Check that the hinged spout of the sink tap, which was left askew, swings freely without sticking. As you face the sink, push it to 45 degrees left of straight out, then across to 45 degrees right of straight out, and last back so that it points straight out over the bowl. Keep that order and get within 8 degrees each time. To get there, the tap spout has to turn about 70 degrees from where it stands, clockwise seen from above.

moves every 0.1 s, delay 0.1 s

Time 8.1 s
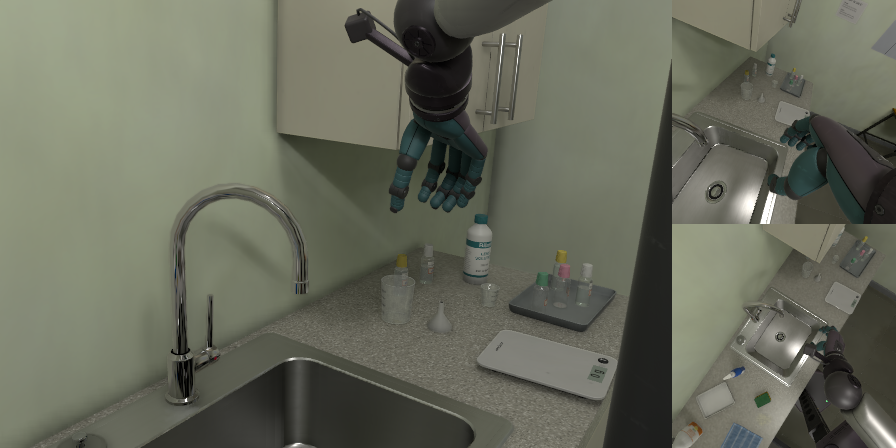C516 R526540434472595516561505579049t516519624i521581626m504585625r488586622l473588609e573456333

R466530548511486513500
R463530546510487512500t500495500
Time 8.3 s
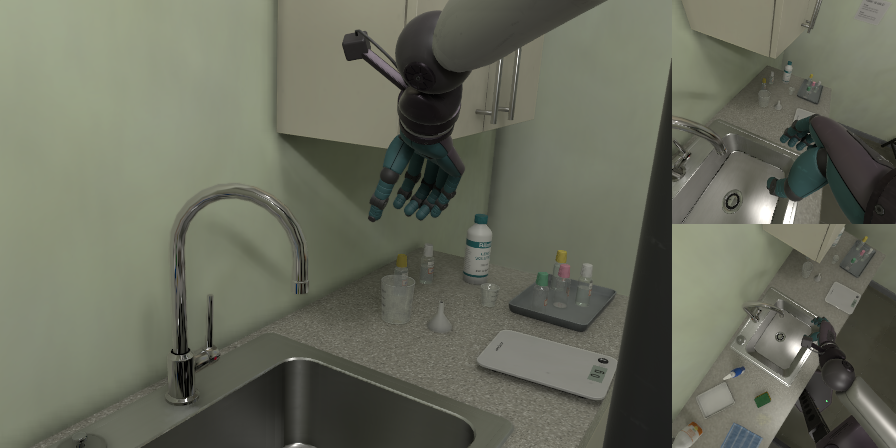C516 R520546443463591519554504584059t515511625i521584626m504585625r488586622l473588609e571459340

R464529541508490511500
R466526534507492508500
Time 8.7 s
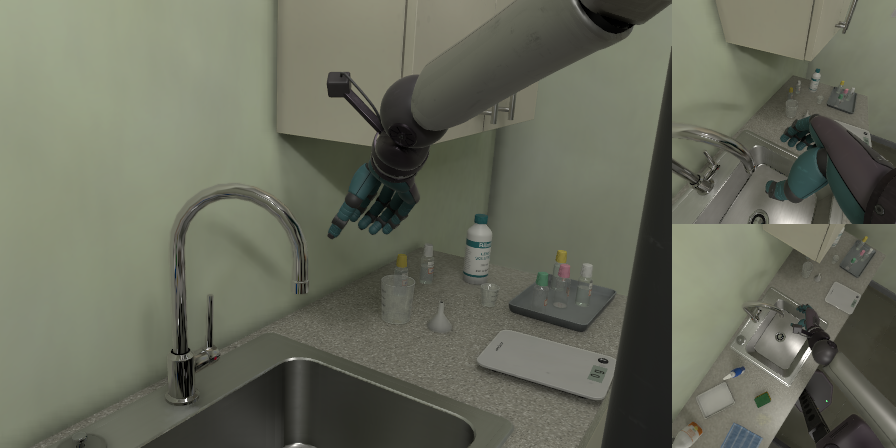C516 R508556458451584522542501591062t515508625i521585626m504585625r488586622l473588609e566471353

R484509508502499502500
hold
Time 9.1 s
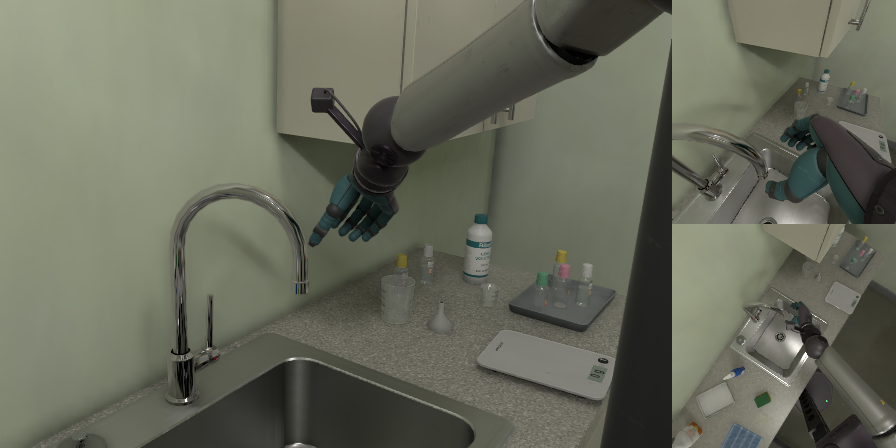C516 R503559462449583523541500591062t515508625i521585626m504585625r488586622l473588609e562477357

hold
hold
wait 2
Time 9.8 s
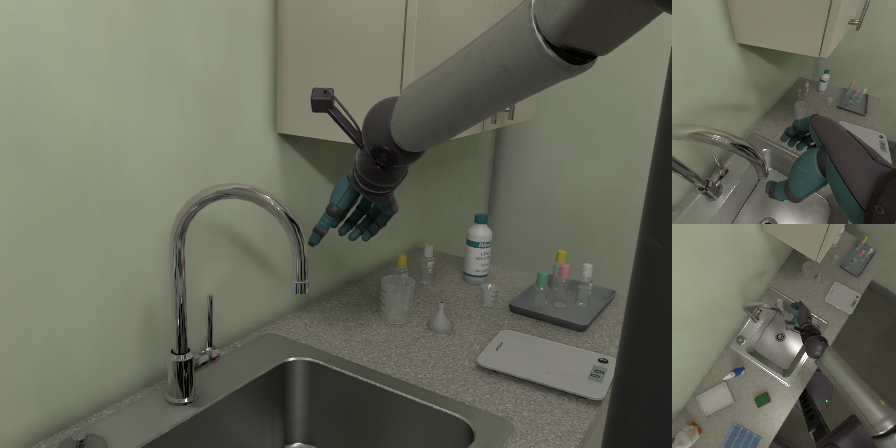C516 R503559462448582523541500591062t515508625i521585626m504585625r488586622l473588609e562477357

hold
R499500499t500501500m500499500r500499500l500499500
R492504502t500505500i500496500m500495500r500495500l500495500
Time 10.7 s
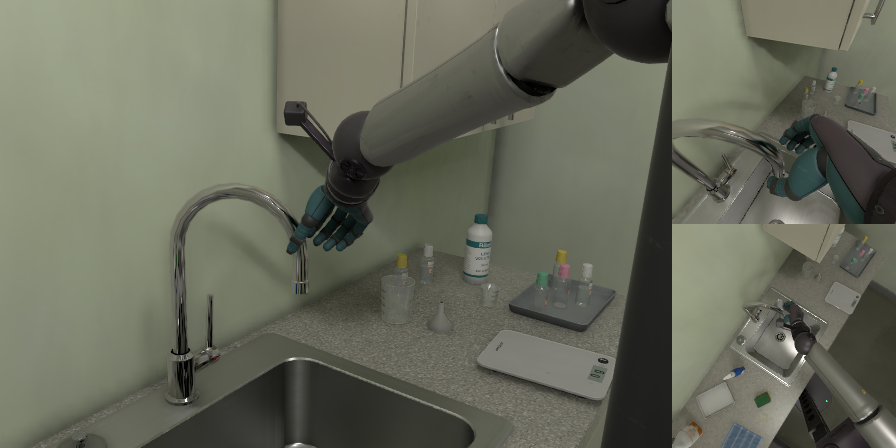C516 R493564465448583522540500592048t515515625i521579626m504577625r488578622l473580609e557485361

R496502501500500500500t500500499i500499500m500499500e512514515
R500500500t500499500e517511515
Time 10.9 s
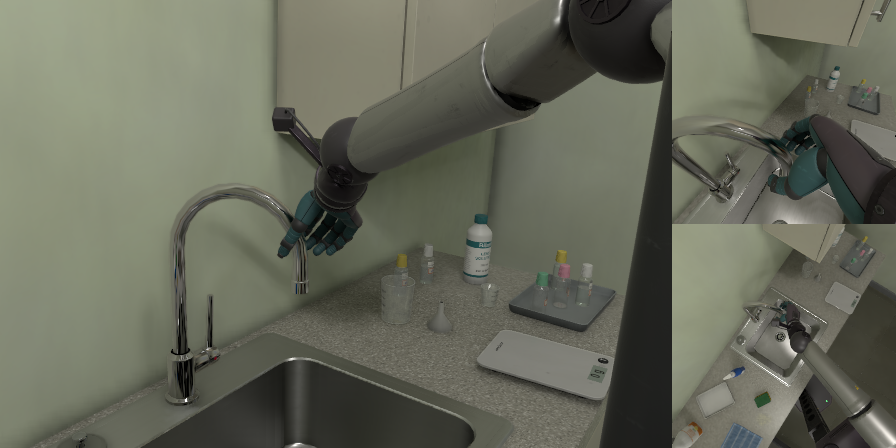C516 R490566466449583522540500592044t515518624i521576626m504576625r488577622l473579609e557488363

Ri500501500e519512515
Rt500499501e519513515
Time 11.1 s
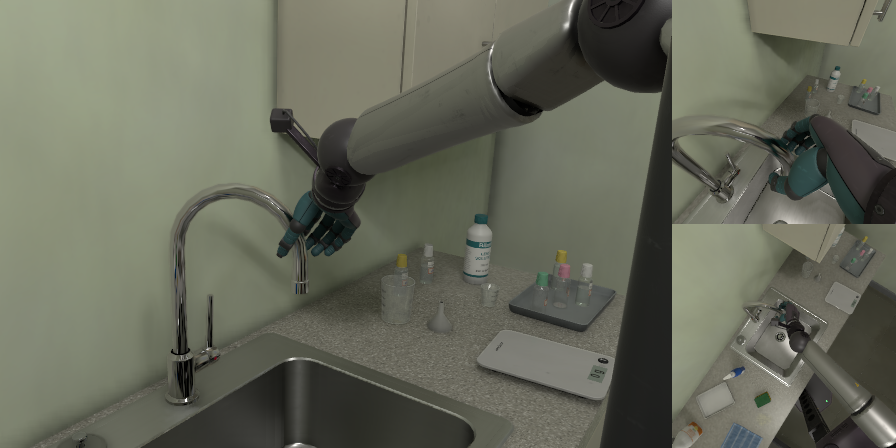C516 R490566467449583522540500592043t515518624i521576626m504576625r488577622l473579609e560490365

Rm500501500e520515515
Re520517516
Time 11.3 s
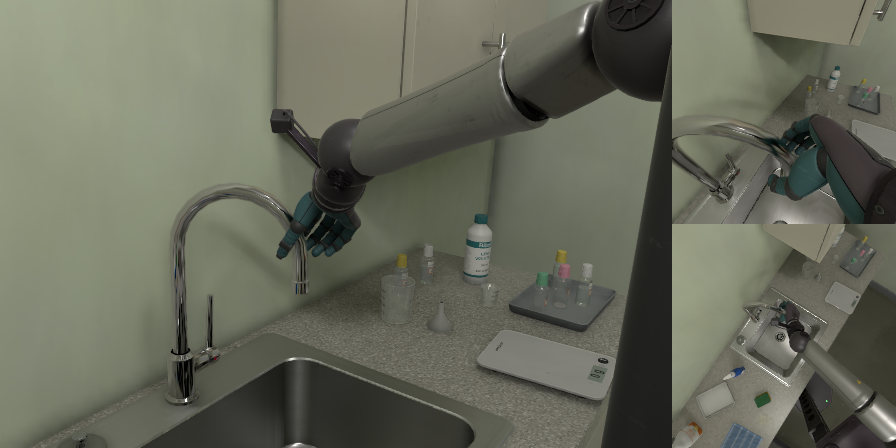C516 R490567467449583522540500592044t515517624i521576625m504576625r488577622l473579609e563492367

Re521519515
Re519521515
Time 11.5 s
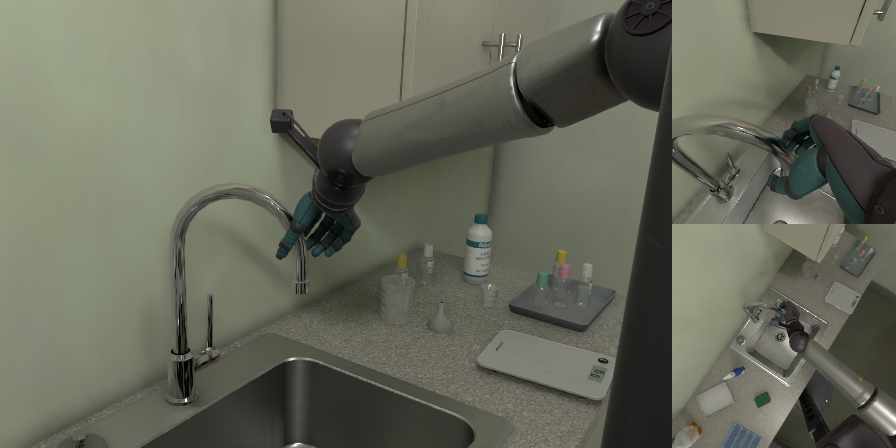C516 R490567467449583522540500592045t515517625i521576625m504576625r488577622l473579609e567494370

Rt500503500i500498500m500498500r500497500l500498500e518523514
R499499493500502500500t500506500i500495500m500495500r500495500l500495500
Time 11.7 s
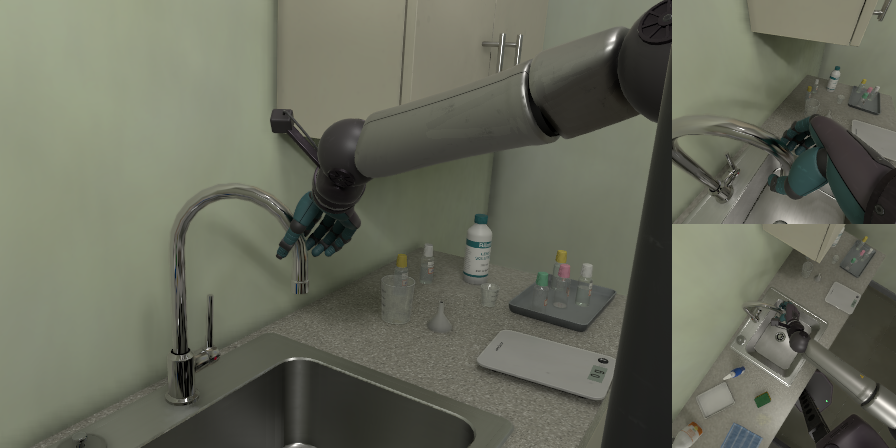C516 R490566467449583522540500592045t515517625i521576625m504577625r488577622l473579609e571497372

R497499486500504499500r500495500l500495500
R493499475500508499500t500506499i500495500m500495500r500495500l500495500
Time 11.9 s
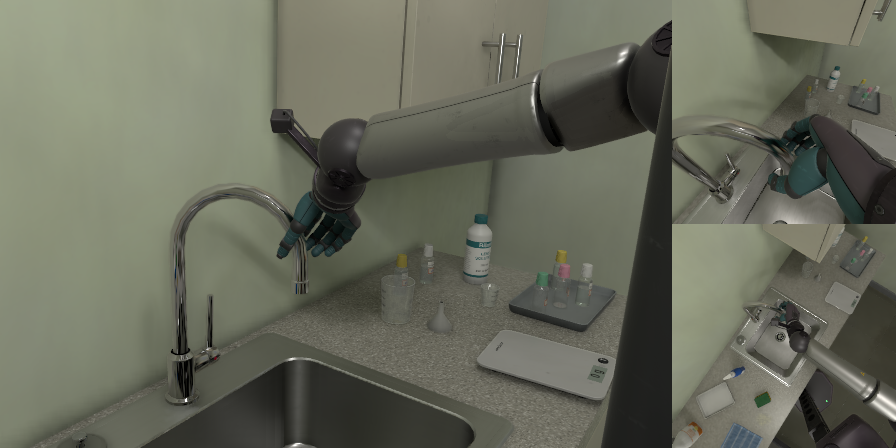C516 R490567466449583523541500591041t515519625i521574625m504575625r488574622l472577609e574500374

R489500466499511498500t500502499i500499500m500499500r500495500l500494500
R482500455499514498500t501510497i500496499m500497499
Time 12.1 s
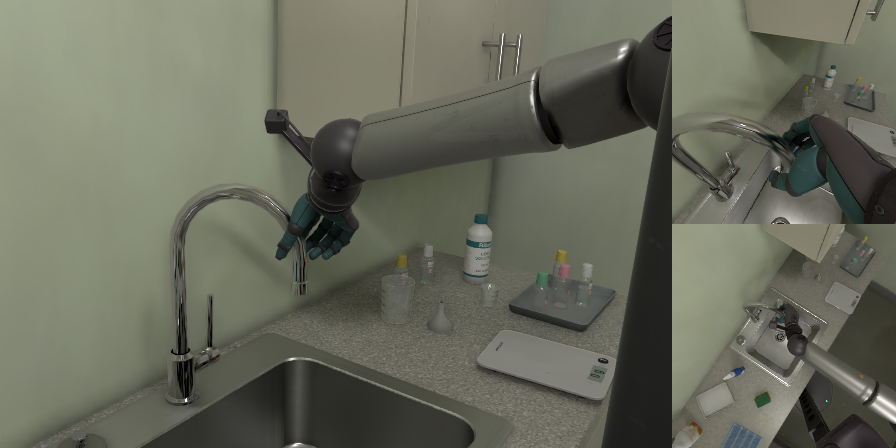C516 R490567463450583525544500590035t515523625i521571625m504573625r488571622l472574609e573498373

R475500448499517499500t502520494i500491497m500495498
R467499445500519500500t502527491i500486496m500492497
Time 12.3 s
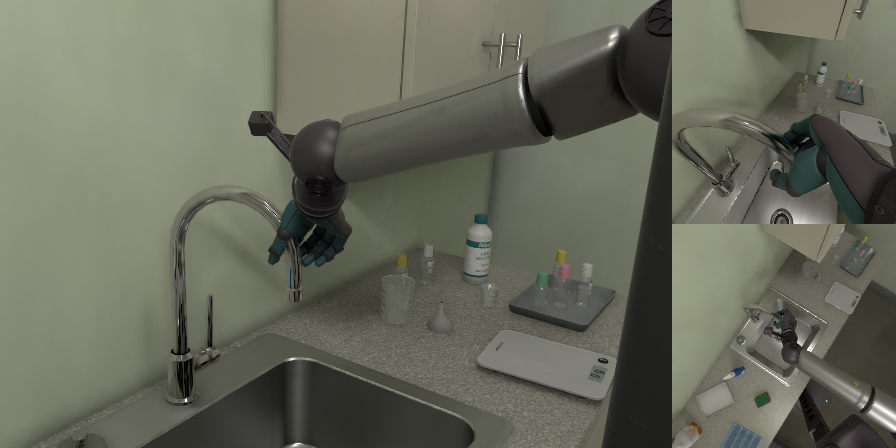C516 R487567457453584528551500586031t515525624i521570625m504572625r488568622l472570609e569495371

R461499447501520501500t502519493i500490497r500496499e451506482
R454499451502520502500t500510497i500494499m500492498r500495499l500497500e446516480
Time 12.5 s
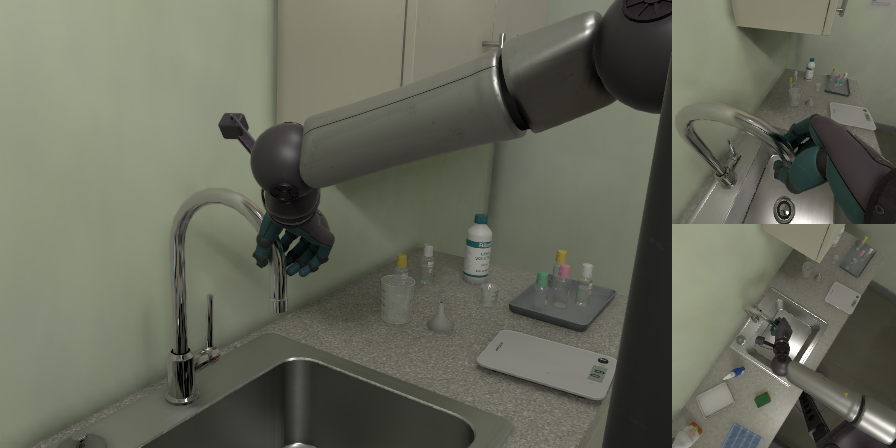C516 R481567448457584533561500579012t517540620i521562623m504570624r488568622l472569609e562493368

R450499457504520504500t499501501i500499501m500494500r500497499l500496500e440526477
R450499465505518505500t498493503i500504502m500497500r501499500e442533476
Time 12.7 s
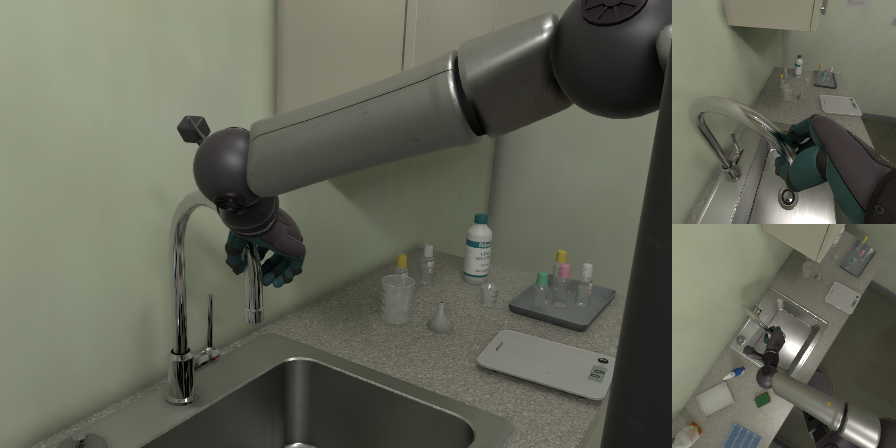C516 R474567440461583539570500571009t517541620i521560622m504569624r487567621l472569609e553495365

R454499474505516505500t498491503i500507502m500499501e445539475
R463500482504512504500t499494502i500503501m500498500l500497500
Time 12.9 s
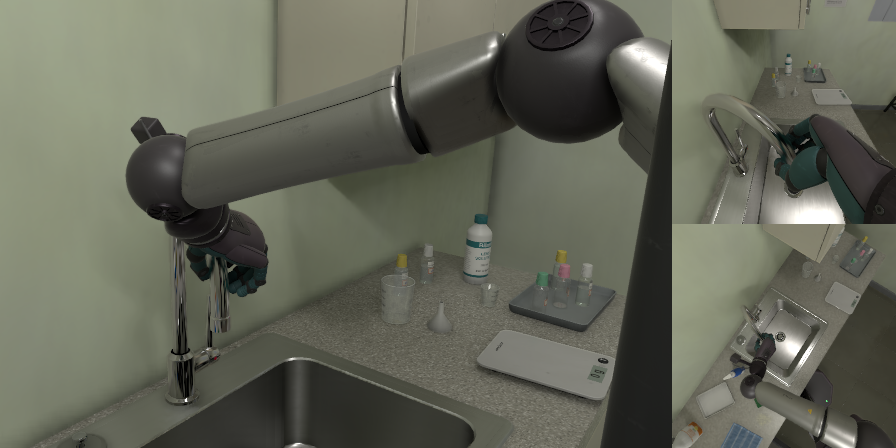C516 R464566434463581546578500563010t517539621i521561624m504567625r487566621l472566609e542500361

R472500489504509503500t499491502i500504501m500500501r500502500l501500500
R484499494503505502500t500492501i500503501m500501500r499503500l500506500
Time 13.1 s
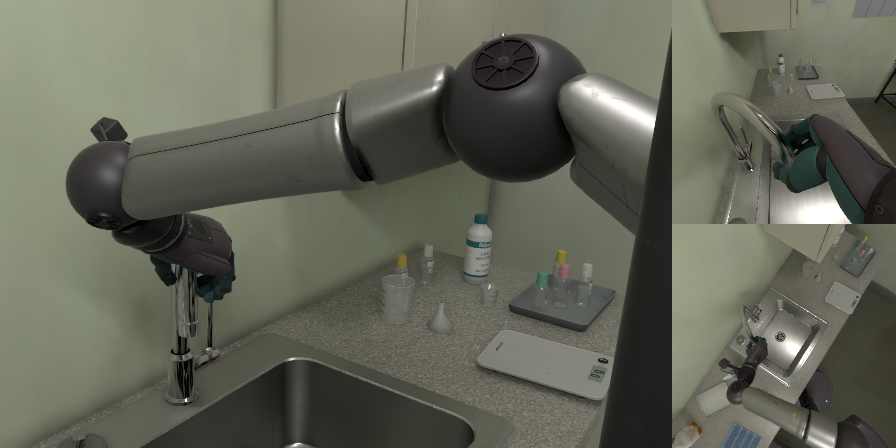C516 R456566431465579551583500556018t515533623i521565625m504567625r488566621l472565609e533506357

R493499497
hold
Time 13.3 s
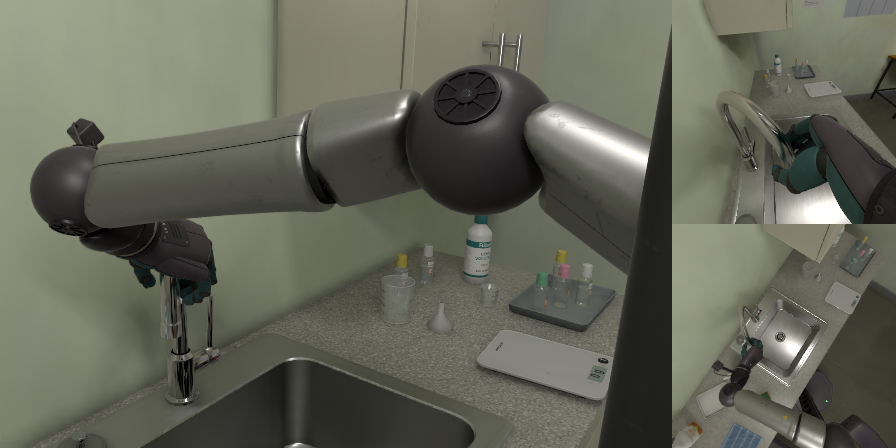C516 R452567430467577554585500552024t515529624i521567625m504568626r488568621l473566609e528511354

hold
Rm501500500
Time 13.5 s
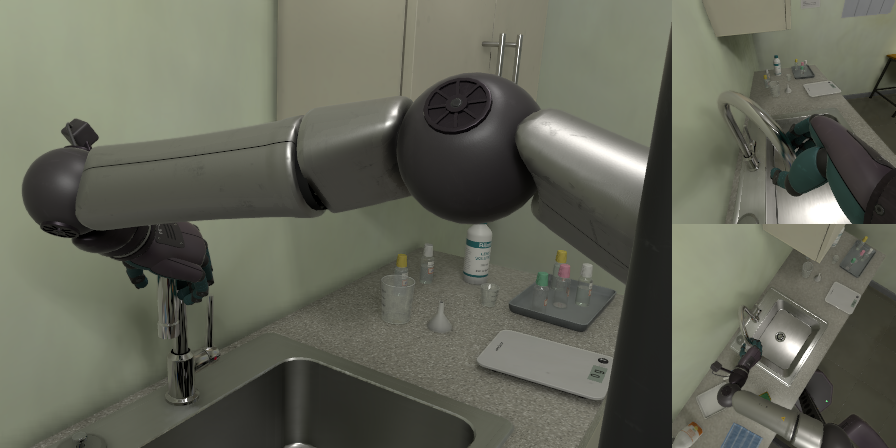C516 R452566430467577555585500552028t515526624i521568626m504569625r487569621l472570609e527511353

R505499500500499500500t500498500i500502500m501502500r500502500l500502500
R513499502499498499500
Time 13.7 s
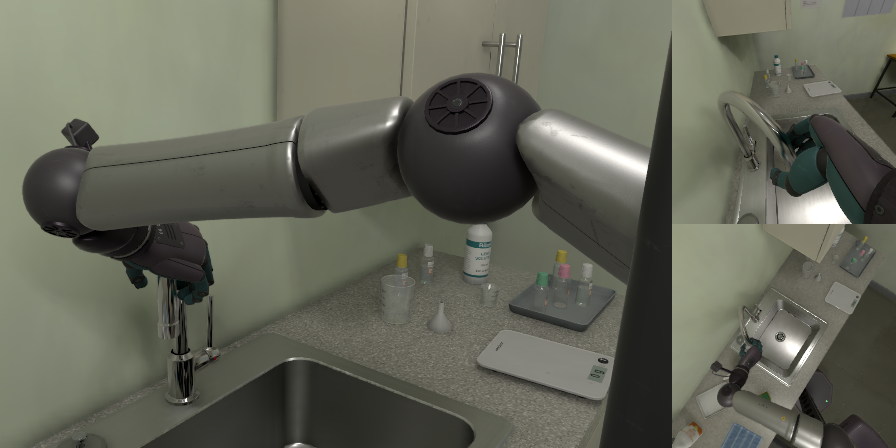C516 R452566430467577555585500552028t515525624i521568626m504569625r487569621l472571609e527511353

R522499506497495498500i500502500
R532499510496492497500
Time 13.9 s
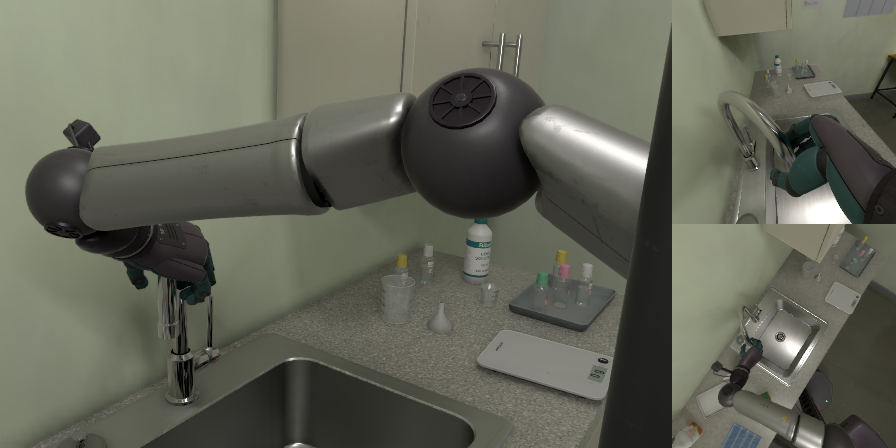C516 R453566430466577554585500553031t515524624i521569626m505570625r487570621l472572609e529510354

R539499515495488497500m499500500
R547499522495486496500
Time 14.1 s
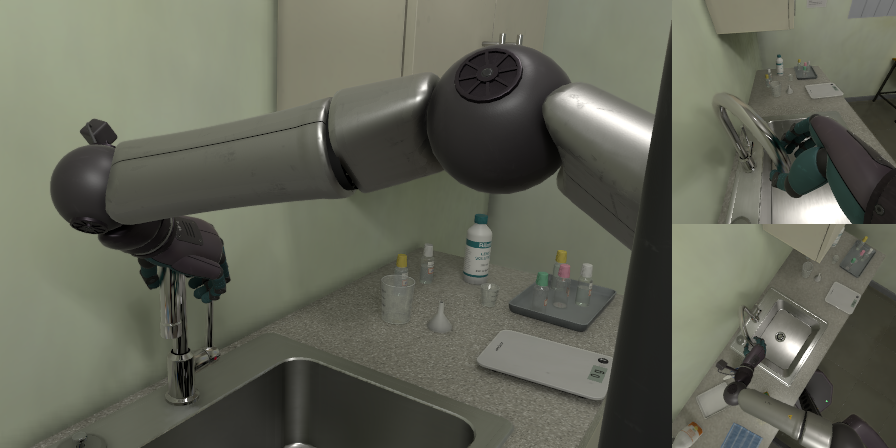C516 R457567431465579551582500557033t515523624i521570626m505571625r487571621l472572609e534505358

R551499530495483496500t500501500e556476526
R550499537496482496500e556484525
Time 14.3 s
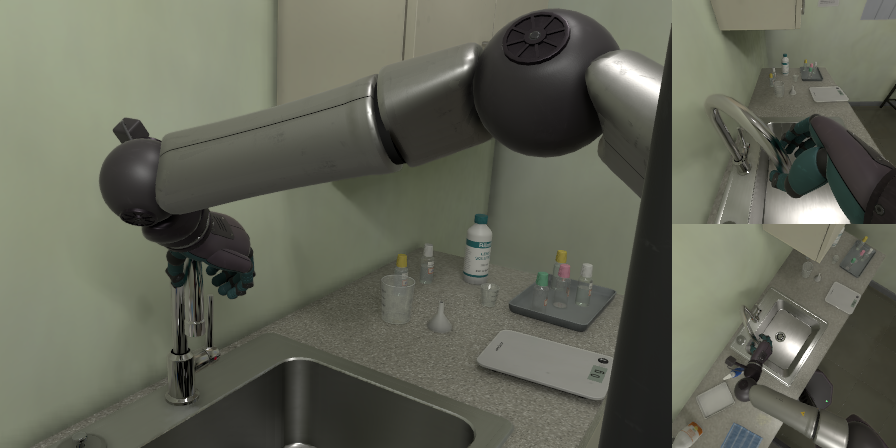C516 R465567434463581545577500563034t515522624i521570626m504571625r487571621l472572609e543499361

R546499543497481497500
R539498547499481499500t500502500
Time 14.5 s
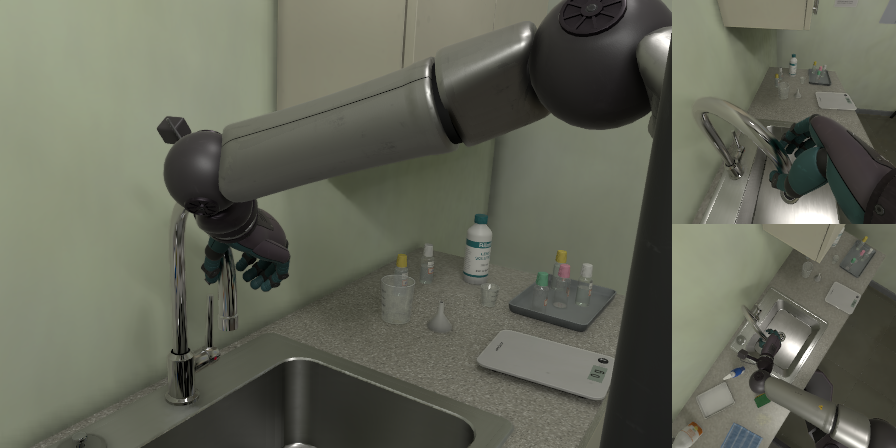C516 R474567440461583539570500571034t515522624i521570626m504571625r487571621l472572609e554496366

R533498551500481500500
R527499554501480501500t500503500
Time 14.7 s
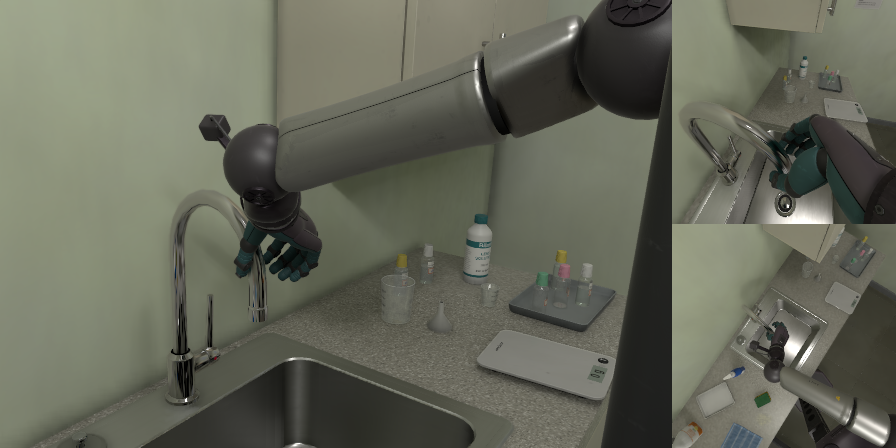C516 R482567448457584533561500579034t515522624i521570626m504571625r487571621l472572609e562494369

R520499557501480503500
R513499559502480505500
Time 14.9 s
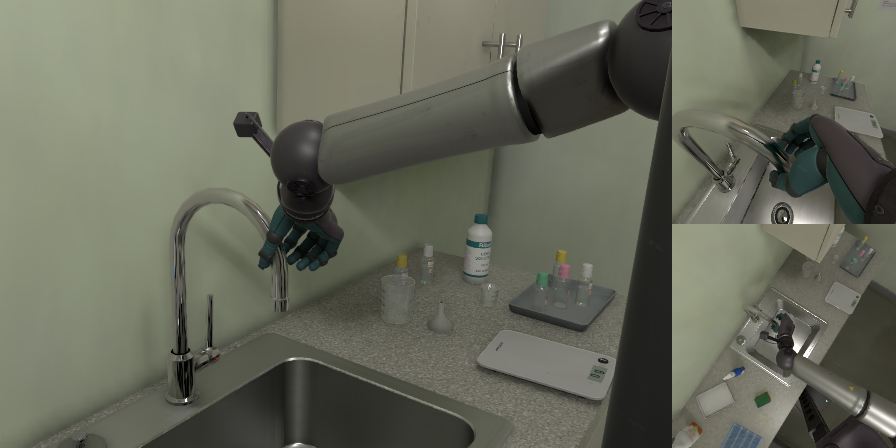C516 R487567457453584527551500586033t515522624i521570626m504571625r487571622l472572609e569496371

R507499556502481506500
R502499549503483506500
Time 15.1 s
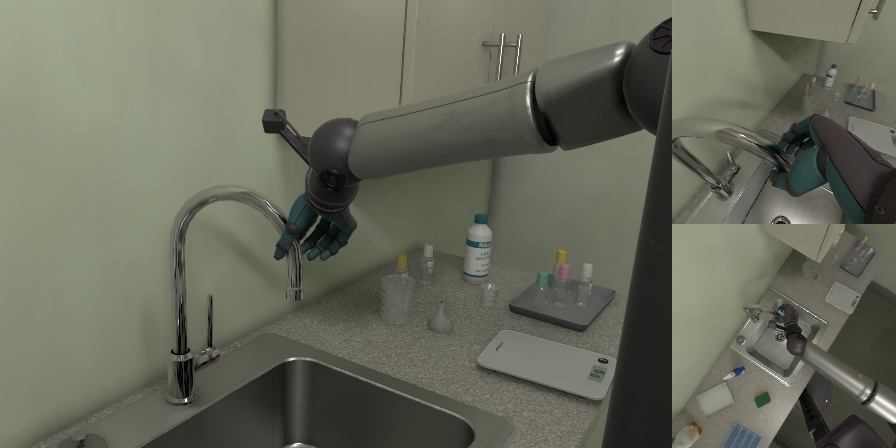C516 R490567467448583522540501592032t515523625i521570626m504571625r487571622l472572609e573501374

R498499539502487506500
R497499529502490505500
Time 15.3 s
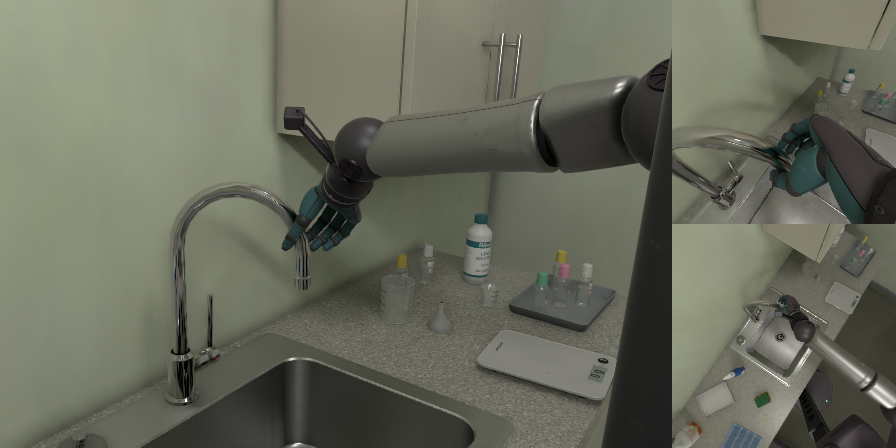C516 R490566476444581517529501596032t515524625i521570626m504571625r487571622l472572609e575510377

R497500518501494504500
R499500508501497502500
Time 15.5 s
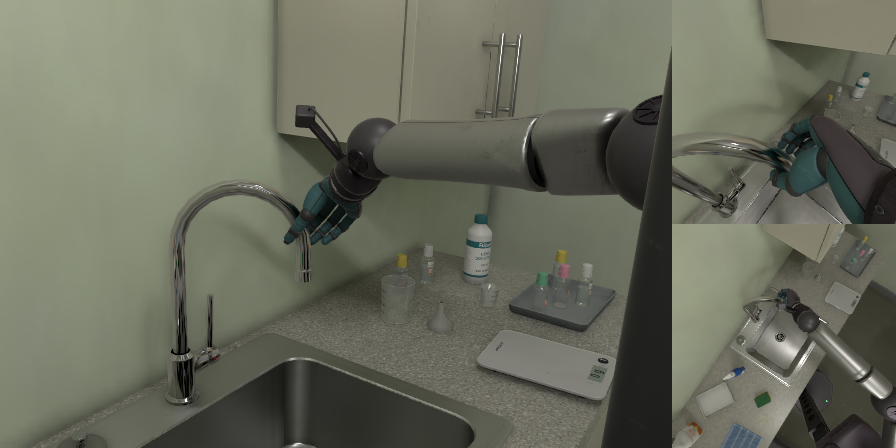C516 R490566482440579513523501597032t515524624i521570626m504571625r487571621l472572609e573517379

hold
R500499498
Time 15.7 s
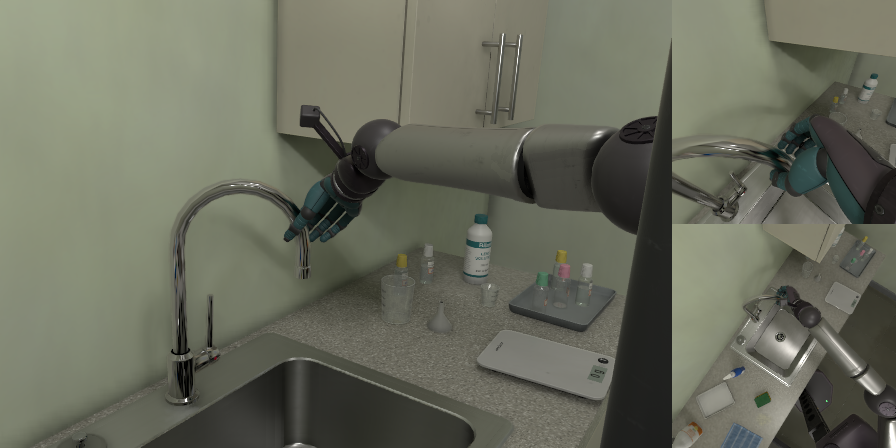C516 R490566485438578512520501598032t515524625i521570626m504571625r487571621l472572609e571521379

hold
hold
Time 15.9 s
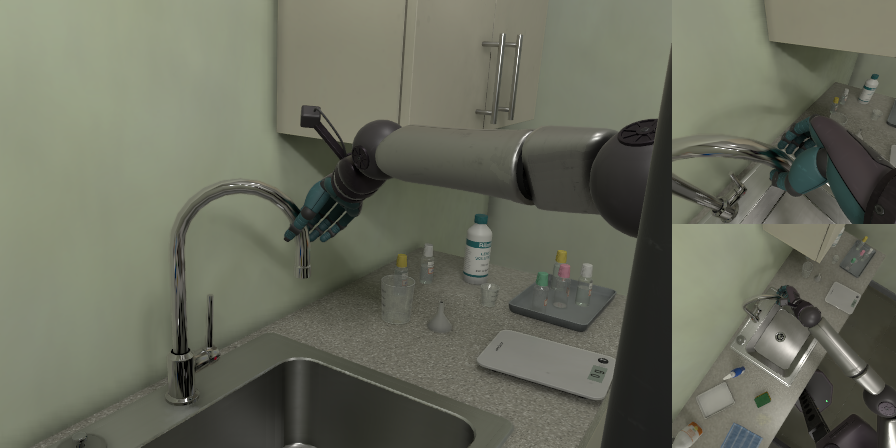C516 R490566485438578512520500598032t515524625i521570626m504571625r487571622l472572609e571521379

hold
hold
R500499497
Rt500501500
hold
Rt500499500
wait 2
R501498491500502499500
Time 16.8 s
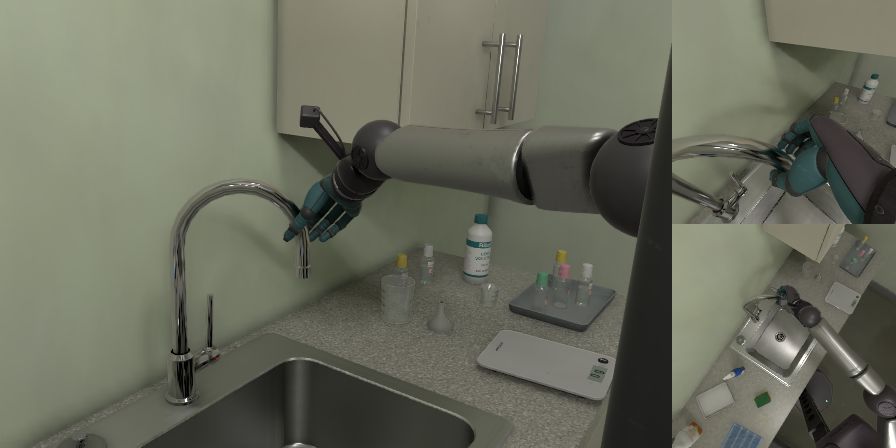C516 R489566485438578512520500598032t515523625i521570626m504571625r487571621l472572609e571521379

R502498484500504498500e509486500
R503498474500507496500
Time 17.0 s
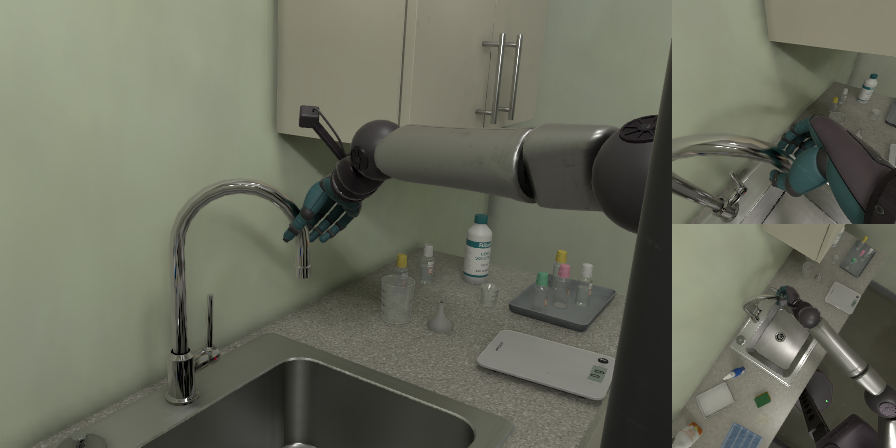C516 R489566484439578513521500598033t515523625i521570626m504571625r487571622l472572609e571520379

R504499466499510495500
R501499456499513495500
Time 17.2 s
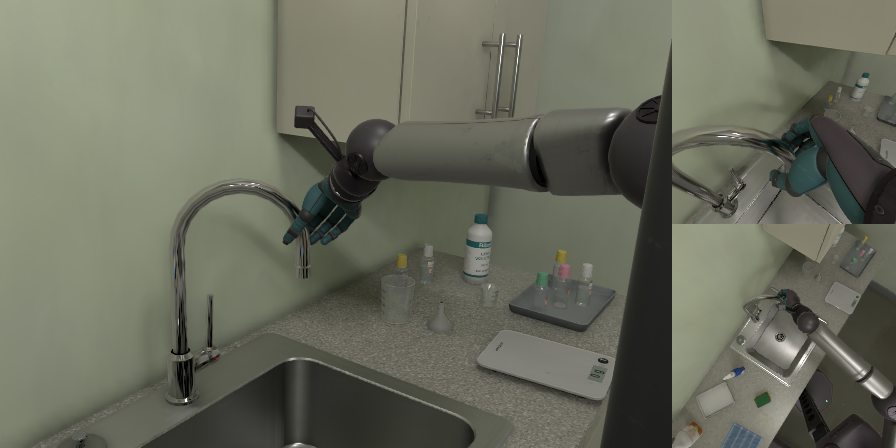C516 R490566479441579516526500597033t515523625i521570626m504572626r487571622l472572609e574515379

R499500448498516495500m500498500
R494500444498518495500e484463482
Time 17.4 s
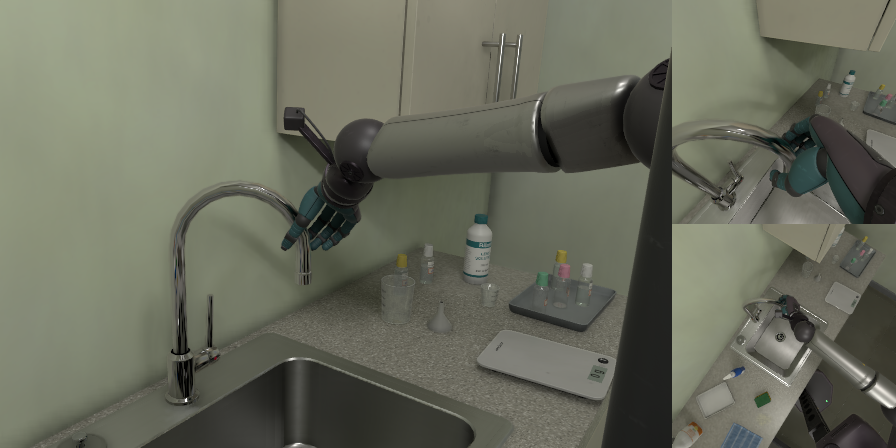C516 R490566472445581520534500594033t515523625i521570626m504572626r487571622l472572609e575507377

R489499444498519496500m501497499e478473483
R485499450499517497500
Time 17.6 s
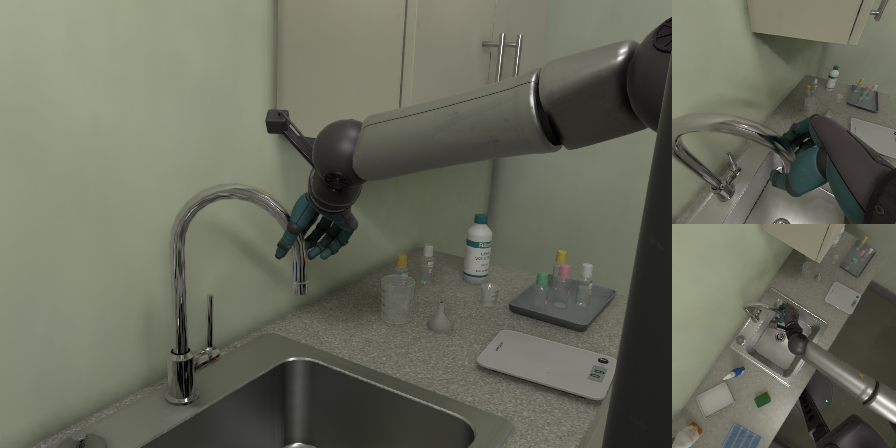C516 R489566462450583524544500590033t515523625i521570626m504571626r487571622l472572609e573499374

R484499457499514498500
R485499467499511499500
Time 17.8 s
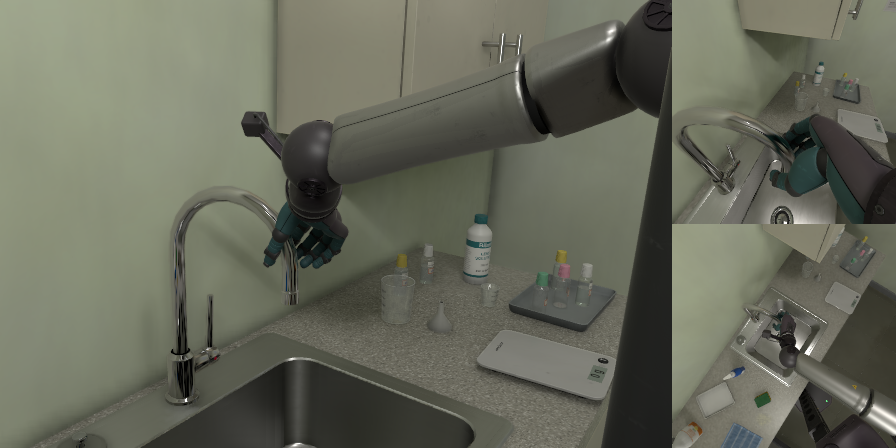C516 R486567454454584529553499585032t515523625i521570626m504571625r487571622l472572609e569495371

R488499476499508500500
R493499486
